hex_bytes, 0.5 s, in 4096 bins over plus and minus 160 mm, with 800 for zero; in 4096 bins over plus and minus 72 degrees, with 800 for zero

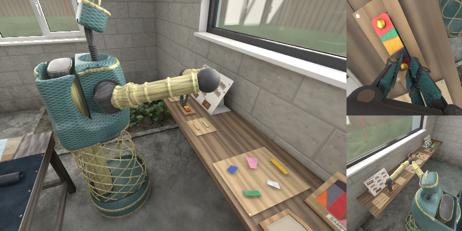R 96 679 1183, 0 100 0, -92 0 39, 20. Base. Camera 733, 1 57 82, 100 -1 0

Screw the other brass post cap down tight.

8098018057FD7FE7B9FFF800800800
